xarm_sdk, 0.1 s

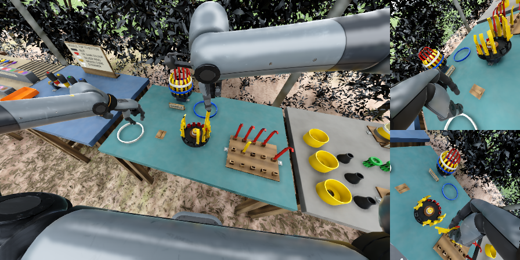R 460 -2 319, -31 -14 -94, 95 -6 -30, 0, tips 16 37 123, 24 52 125, 6 44 64, -14 43 57. L 512 331 153, -1 0 -100, -84 55 0, 10, tips 17 -27 124, 25 -65 125, 6 -44 75, -13 -40 66. Base. Camera 125 8 619, 60 7 -79, 11 -99 0
right.set_servo_cartesian([460.4, -1.7, 318.5, -162.2, 8.8, 89.5])
right.set_gripper_position(0)
right.move_thumb(16.5, 37.0, 123.1)
right.move_index(23.9, 52.2, 124.7)
right.move_middle(5.6, 44.5, 63.8)
right.move_ring(-13.6, 42.9, 56.6)
left.set_servo_cartesian([511.7, 331.4, 153.0, 179.8, -0.3, -123.4])
left.set_gripper_position(91)
left.move_thumb(16.8, -27.4, 123.5)
left.move_index(25.1, -64.9, 125.1)
left.move_middle(5.6, -43.5, 74.8)
left.move_ring(-13.1, -40.3, 66.4)
base.move(0.0, 0.0, 0.0)

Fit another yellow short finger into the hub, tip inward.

right.set_servo_cartesian([460.7, 37.1, 327.7, -162.7, 8.6, 67.1])
right.move_thumb(18.5, 43.7, 121.0)
right.move_index(23.5, 44.8, 121.6)
right.move_middle(5.6, 44.6, 64.2)
right.move_ring(-13.4, 42.5, 57.0)
left.set_servo_cartesian([511.7, 331.5, 153.5, 179.8, -0.3, -123.4])
left.move_thumb(16.9, -27.3, 123.6)
left.move_index(25.2, -65.0, 125.1)
left.move_middle(5.6, -43.6, 74.4)
left.move_ring(-13.1, -39.9, 66.4)
